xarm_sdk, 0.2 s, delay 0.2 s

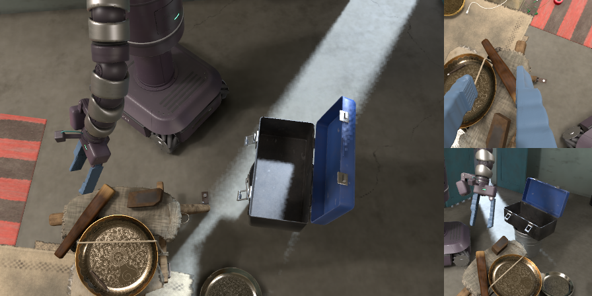R 309 -606 630, -25 -42 -87, -92 40 7, 66. Camera 1014 -798 1938, -28 36 -89, 77 63 1
arm.set_servo_cartesian([308.5, -606.4, 630.1, 175.3, -29.2, -111.2])
arm.set_gripper_position(487)

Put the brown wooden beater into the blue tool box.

arm.set_servo_cartesian([321.1, -619.4, 572.9, 171.1, -31.4, -92.6])
